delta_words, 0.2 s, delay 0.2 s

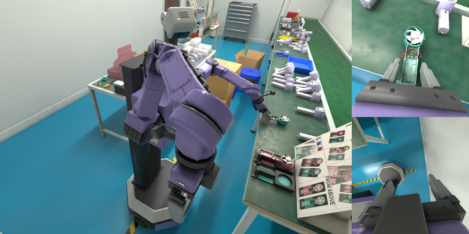R 45 377 210, 0 100 0, -50 0 -87, 94. L 626 679 923, 66 73 -20, -29 0 -96, 54. Base. Camera 720, 3 61 79, 100 -5 0

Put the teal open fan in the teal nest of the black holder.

R right 0 L up 12 tipaway 0 close 29 B500500500
